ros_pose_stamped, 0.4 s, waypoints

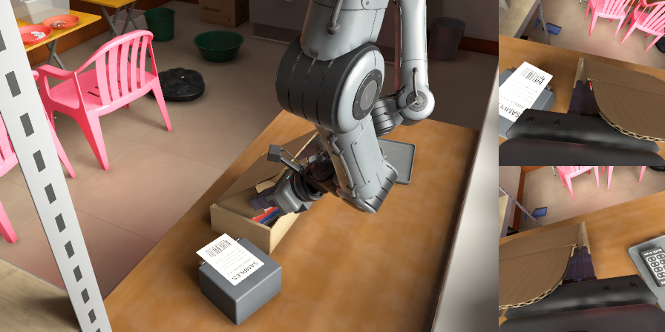R 185 -108 126, 73 -16 -66, -24 -97 -4, 2. L 231 93 128, 74 -16 -65, -18 -98 3, 2. Base. Camera 20 789 761, 25 -76 -60, -95 -31 -1
right_pose: {position: {x: 0.1851, y: -0.1080, z: 0.1264}, orientation: {x: 0.904, y: -0.119, z: 0.409, w: 0.033}}
right_gripper: {position: 0.0018}
left_pose: {position: {x: 0.2311, y: 0.0926, z: 0.1275}, orientation: {x: 0.905, y: -0.077, z: 0.415, w: 0.054}}
left_gripper: {position: 0.0017}
base: {forward: 0.0000, left: 0.0000, turn_left: 0.000}

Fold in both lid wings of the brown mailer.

right_pose: {position: {x: 0.1851, y: -0.1080, z: 0.1244}, orientation: {x: 0.901, y: -0.118, z: 0.416, w: 0.034}}
right_gripper: {position: 0.0003}
left_pose: {position: {x: 0.2288, y: 0.0931, z: 0.1247}, orientation: {x: 0.902, y: -0.082, z: 0.420, w: 0.051}}
left_gripper: {position: 0.0003}
base: {forward: 0.0001, left: -0.0003, turn_left: 0.000}
